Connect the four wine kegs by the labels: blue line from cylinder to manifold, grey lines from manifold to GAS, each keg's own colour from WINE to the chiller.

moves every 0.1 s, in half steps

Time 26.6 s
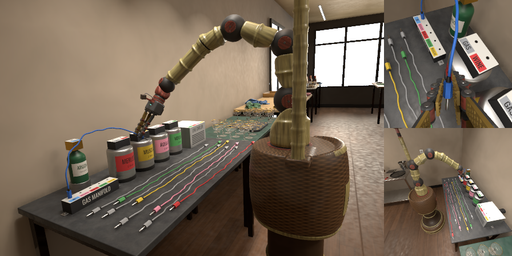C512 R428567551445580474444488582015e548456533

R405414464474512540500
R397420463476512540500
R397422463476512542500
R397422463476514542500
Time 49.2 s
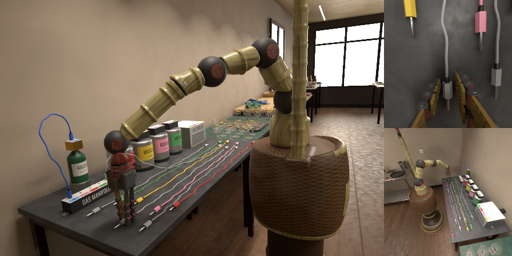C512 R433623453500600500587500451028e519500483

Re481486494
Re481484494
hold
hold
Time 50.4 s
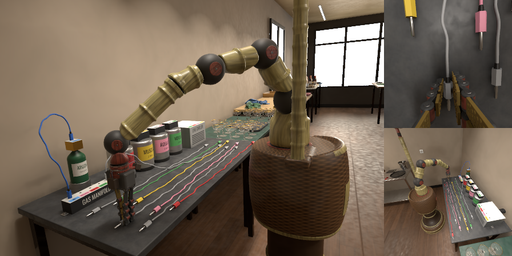C512 R433623453500600501587500451016e518497482

R508442503513492504500
R506418511527480507500
R502416525541470509500
R491418537548464513500
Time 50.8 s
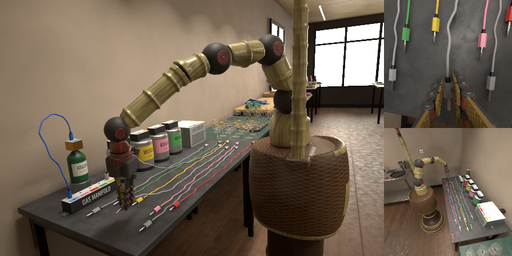C512 R433607457492597522593515468016e523489479

R483424550550464513500
R475434560552464514500
R469442568552464516500
R468452574552464516500
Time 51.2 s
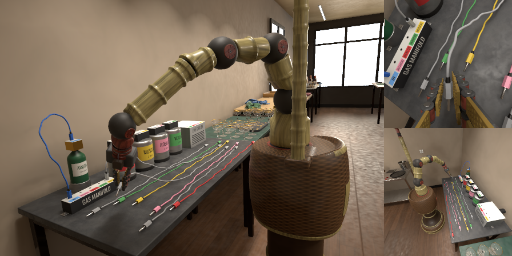C512 R427594470473582550595530502016e528485475

R466454575550464515500
R466458575550464513500
R464456575552464516500
R464458575552464516500
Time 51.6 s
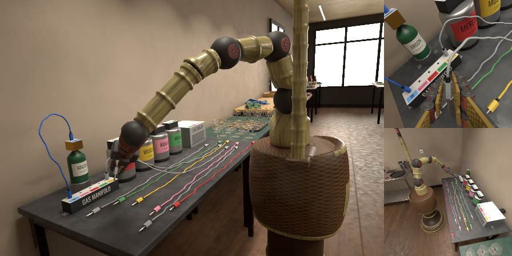C512 R419585485450557565587532538016e531485477

R462460574552464516500
R454464573550464515500
R449472568550464515500
R440480562550464515500
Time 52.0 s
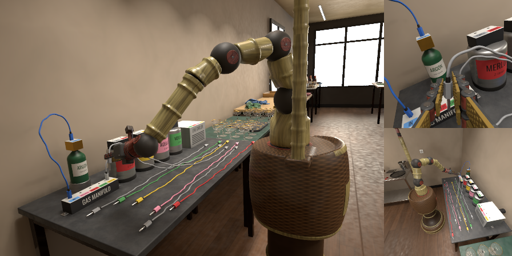C512 R408579500429527565570521568016e531489483

R435490555550464513500
R430506550548464513500
R431520544544468514500
R447548533527480509500
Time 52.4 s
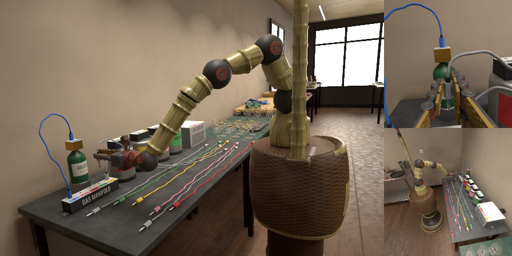C512 R393582509414501552552501586016e524502490

R465566522
R486562512
R499548506500498500500
R504532503
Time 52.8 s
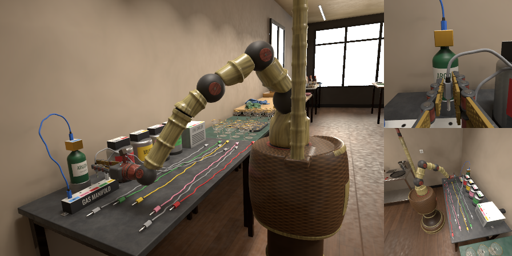C512 R389594511413500550550500587016e518515492

R504522503
R504512503
hold
hold
hold
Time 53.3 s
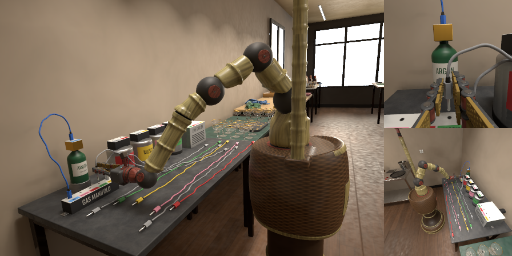C512 R389597511413500550550500587016e518517492

R504506501
R504516501
R504522501
R502518500
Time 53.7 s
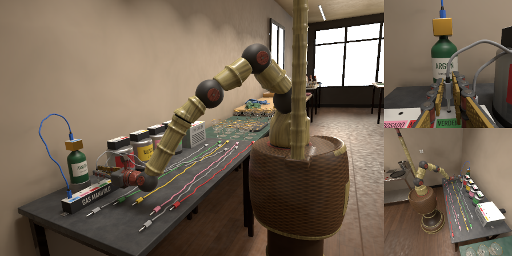C512 R389601511413500550550500587016e517520492

R502516500
R502514500
R504518501
R504522501500500498500
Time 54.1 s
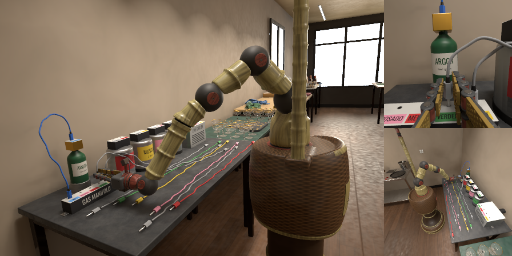C512 R389604511413499550550500587016e516524492

R504534501499500496500
R506546503497500491500
R508548503497498491500
R509558504496498489500
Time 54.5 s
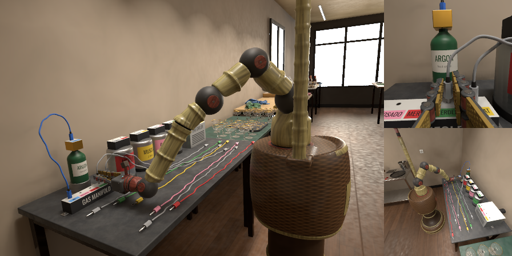C512 R389606511413498550550499587016e514527491

R511570504495498485500
R513576504
R515578505493498482500
R513558504494500487500
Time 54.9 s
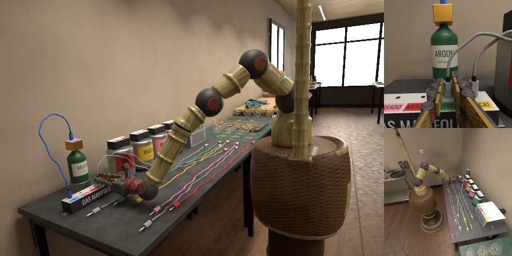C512 R389609511413499550550499587016e514529491

R509536504494500491500
R508516503495498495500e511502504
R506504503496498497500e512500502
R504494503496500499510e504498501
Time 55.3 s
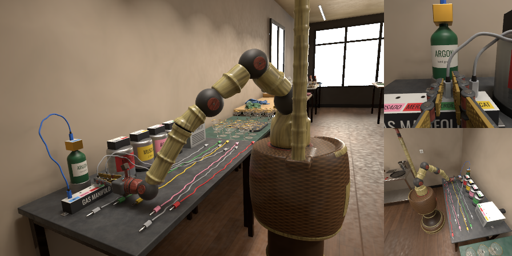C512 R389609511413500550550499587016e515529492

R504494501498500502508
R504492501
hold
R504494503
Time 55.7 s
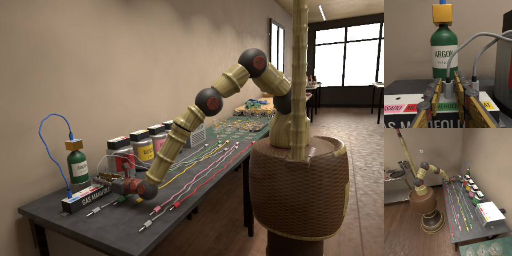C512 R389609511413499550550499587024e516528492

R504494501498500500500
hold
hold
hold
hold
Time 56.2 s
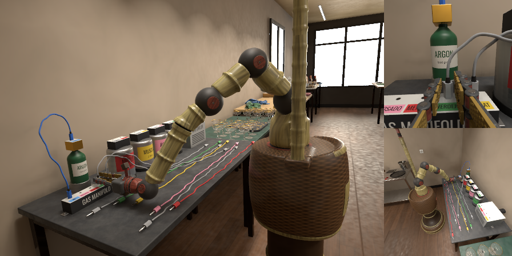C512 R389609511413500550550500587024e516528492

R527492487
R556488472
R585484454
R602482443498502500504
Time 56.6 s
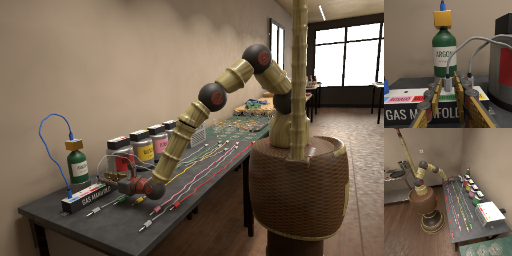C512 R399607506413500550550500587024e521522488

R609480438488510498500
R602478441477518494500
R587468445463528489500
R573458446453536488500e546422460
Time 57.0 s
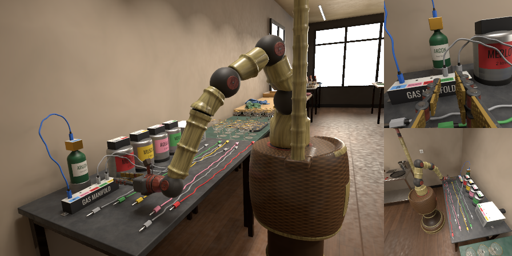C512 R420603493419513558559511580028e531508479

R541436451448540486500
R512422457448540484500
R478414465446540484500
R458416474446538484500
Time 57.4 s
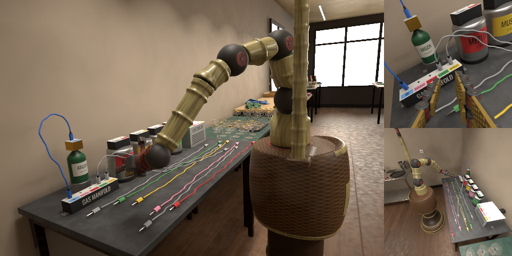C512 R424588485440544567580529552028e536489476

R441420479448538484500
R433428476448538486500
R426454472446538486500
R423484474448536486500
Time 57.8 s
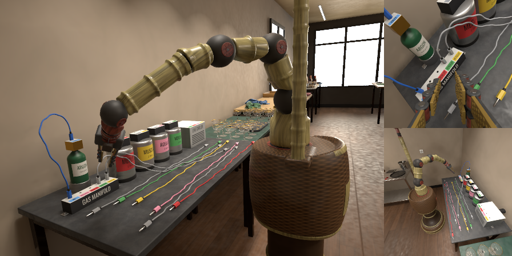C512 R410575479465574558593532515028e524483478

R440532481448536486500
R462572487448536486500
R481594493448536486500
R493596495449536489500
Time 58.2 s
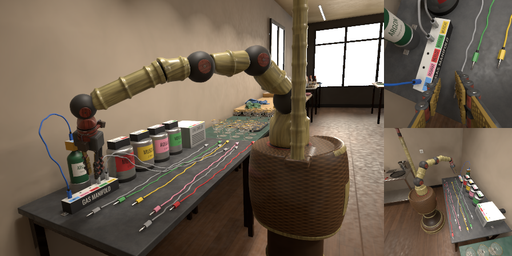C512 R400588475487594532596520478028e507496483

R500594498449536489500
R502590498453534489500
R504574501467524492500
R506558501483512495500
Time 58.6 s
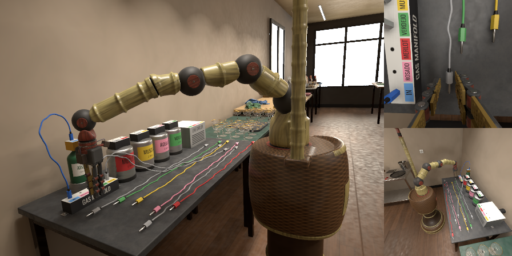C512 R399608475500600503588502453028e500508491

R506538501
R506526503
R504510503500500502500
hold
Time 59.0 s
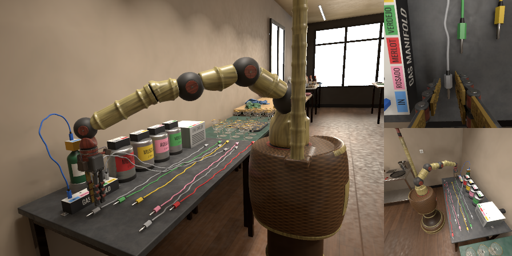C512 R399614475500600501588500452028e499512492

hold
hold
hold
hold
R506518501500502500500
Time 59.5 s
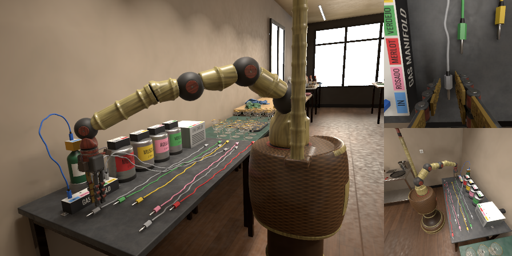C512 R399614475500600501587500452028e499512492

R506538501500504500500
R506542501
R502524500
R504510501
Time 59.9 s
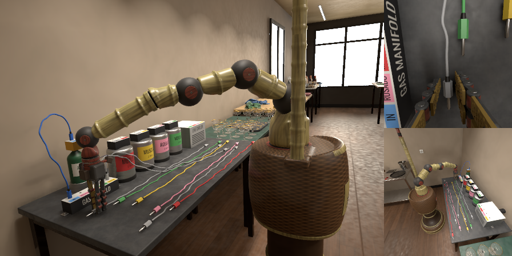C512 R399623475501600501587500450028e498517492

R504502501
R504498501
hold
R504496501500500500472
hold
Re502538502
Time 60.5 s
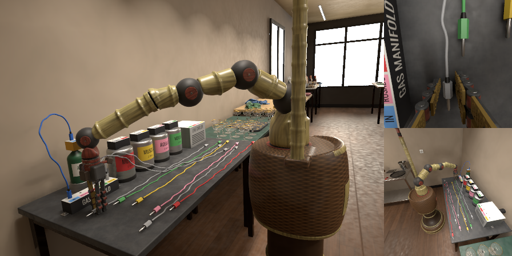C512 R399623475501600501587500450028e497517492

Re502538502
hold
hold
R504496501
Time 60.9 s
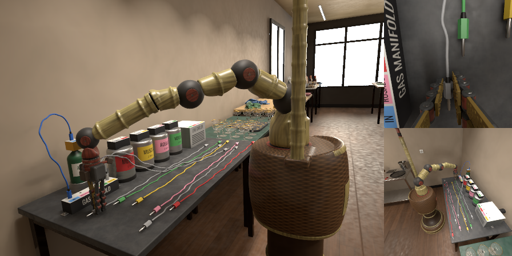C512 R399623475500600501587500450017e498519492

hold
hold
hold
hold
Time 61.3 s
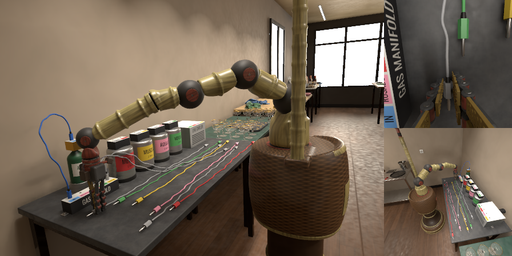C512 R399623475500600501587500450016e498519492

hold
R511472498506496503500
R517446495513490504500
R520426491527480509500e523462463
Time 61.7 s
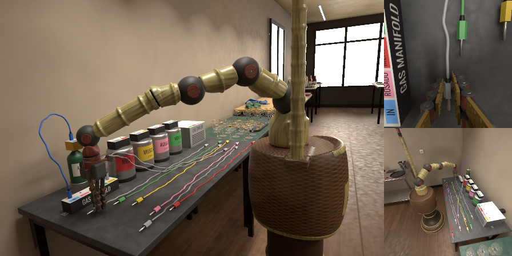C512 R401619474498600505588504453016e501514490

R521426494541470509500e529472450
R519428493549466511500
R518426493550464513500
R519428497552464514500
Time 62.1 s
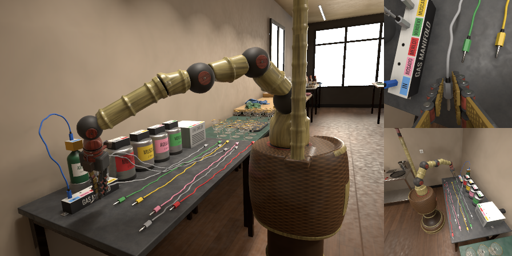C512 R404604473485593534595522480016e509503481

R520426502552464514500
R519424507550466513500
R516426515550466513500
R511432528550464513500
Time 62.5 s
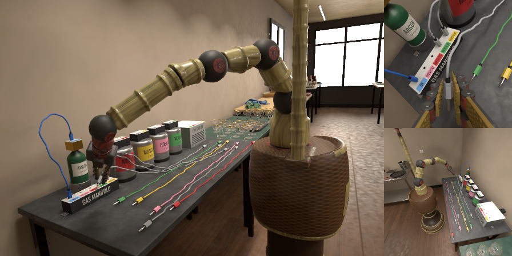C512 R407589474465574558593533515016e520494474

R506442544550464513500
R496456558550466515500
R484470564550466515500
R469482561550464513500
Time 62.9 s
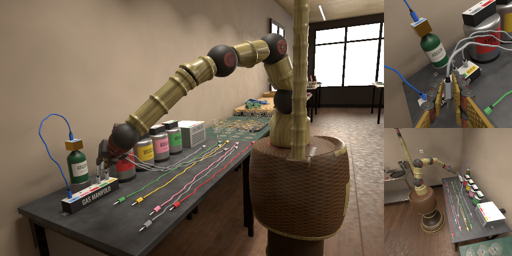C512 R406580485442546567582530550016e528492477

R455488555550464513500
R447494545552464516500
R444500541550464515500
R440508538548464515500
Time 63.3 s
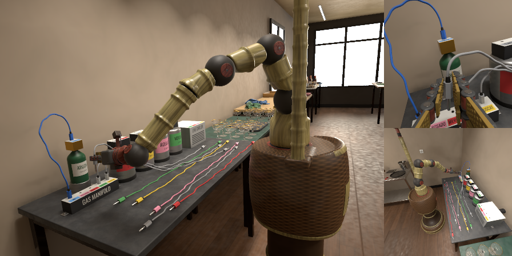C512 R395579495422516561563513577016e525501482

R441518536542468514500
R454544530527480509500
R467562523
R486562512
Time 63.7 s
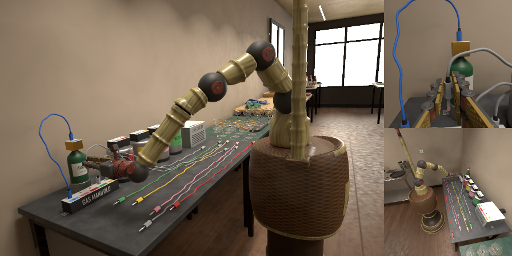C512 R384588500414500550550500586016e519516487

R499548506500498500500
R504530503
R504520503
R504510503
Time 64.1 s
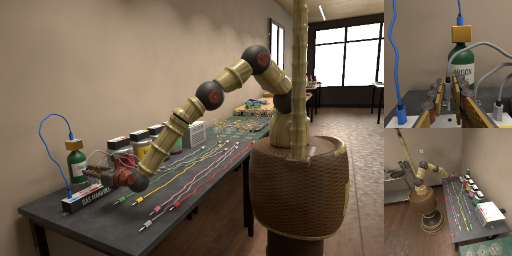C512 R383596501413500549549500587016e517522487

Re500526500
R502496500
hold
hold
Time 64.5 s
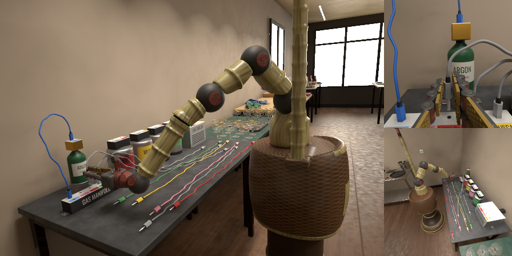C512 R383597501413500549549500587016e517523487

R502506500
R502516500
R504520501
R504518501
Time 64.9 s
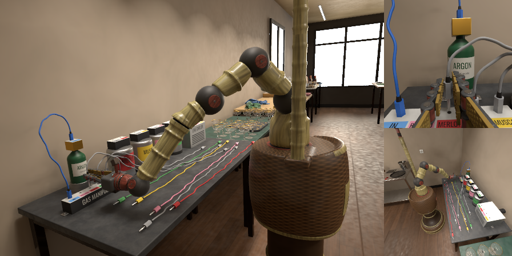C512 R383601501413500550550500587016e516526487

R502516500
R504518503
R502520500
R504522501
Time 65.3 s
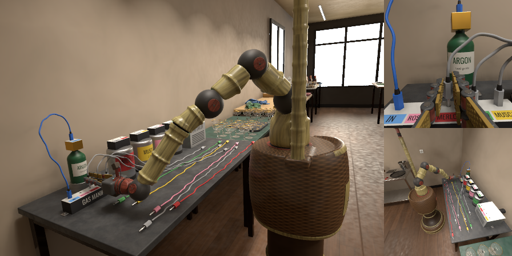C512 R383604501413499550550500587016e515530487

R504534501499500496500
R506546503497500491500
R508552503
R509560504496498489500e500530502
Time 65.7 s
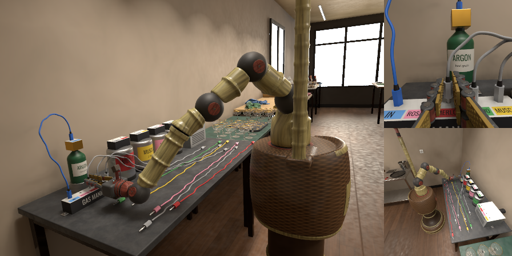C512 R383606501414498550550499586016e514533486

R511570504494498487500
R511578504493498484500
R511562506
R511556506494498487500
